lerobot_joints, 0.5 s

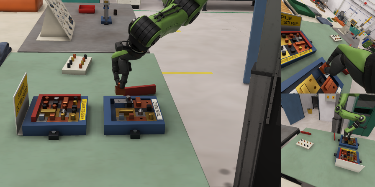R joints 3 34 88 -112 119, 351 -482 106, -1 -4 -100, -60 -80 4, 4, tips 15 34 124, 16 60 125, 7 45 63, -10 43 56. Torso joints 932. Base. Camera 1383 4 558, -85 -34 -39, -39 92 4
{"j1.pos": 3.3, "j2.pos": 34.1, "j3.pos": 87.9, "j4.pos": -112.2, "j5.pos": 119.0, "grip.pos": 4, "thumb_x.pos": 15.0, "thumb_y.pos": 33.9, "thumb_z.pos": 124.1, "index_x.pos": 15.6, "index_y.pos": 60.1, "index_z.pos": 125.1, "middle_x.pos": 6.9, "middle_y.pos": 44.8, "middle_z.pos": 63.2, "ring_x.pos": -9.8, "ring_y.pos": 43.1, "ring_z.pos": 56.4, "t1.pos": 931.8, "forward.pos": 0.0, "left.pos": 0.0, "turn_left.pos": 0.0}

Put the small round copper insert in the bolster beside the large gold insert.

{"j1.pos": 3.2, "j2.pos": 34.1, "j3.pos": 87.8, "j4.pos": -112.0, "j5.pos": 119.1, "grip.pos": 0, "thumb_x.pos": 16.3, "thumb_y.pos": 44.1, "thumb_z.pos": 120.9, "index_x.pos": 17.0, "index_y.pos": 49.4, "index_z.pos": 121.3, "middle_x.pos": 6.8, "middle_y.pos": 45.0, "middle_z.pos": 63.6, "ring_x.pos": -9.8, "ring_y.pos": 43.1, "ring_z.pos": 56.4, "t1.pos": 931.9, "forward.pos": 8.4, "left.pos": 0.1, "turn_left.pos": 0.9}
